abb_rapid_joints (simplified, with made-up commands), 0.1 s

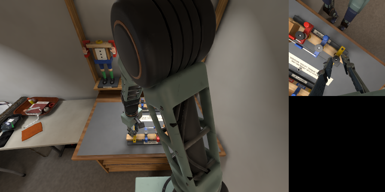R joints -48 21 -20 129 14 32 147, 342 188 983, -1 0 -100, -77 63 1, 33. Torso joints 445. Base. Camera 3 133 1587, 73 -2 -68, -2 -100 0
MoveAbsJ [-48.4,21.4,-19.5,129.0,13.9,31.7,147.5], v10, fine, tool0;
g_MoveTo 33.1;
Set_torso [445.5];
Set_base [0.0,0.0,0.0];

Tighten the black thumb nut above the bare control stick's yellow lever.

MoveAbsJ [-44.7,19.9,-15.6,128.9,10.1,32.6,132.3], v200, fine, tool0;
Set_base [0.0,-0.1,0.0];
